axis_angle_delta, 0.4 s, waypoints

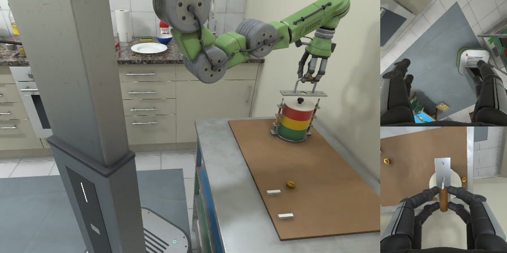R 519 -472 273, -6 6 -100, 83 55 -2, 13, tips 18 -15 145, 18 14 146, -18 14 145, -18 -14 145. L 326 477 195, 0 0 -100, 0 -100 0, 126, tips 18 74 147, 18 -74 147, -18 -74 147, -18 74 147. Base. Camera -460 -579 629, 70 44 -56, 55 -83 3

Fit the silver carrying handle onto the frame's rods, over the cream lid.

right position: 0.3 0.1 -1.5; rotation: 0.10 -0.71 0.69 0.4; gripper: 0.0; thumb: 0.0 1.2 -0.5; index: 0.0 -1.8 -0.8; middle: 0.0 -1.7 -0.8; ring: 0.0 1.8 -0.8
left position: -0.1 0.0 0.0; rotation: -0.12 -0.99 0.00 0.1
base: 0.0 0.0 0.1
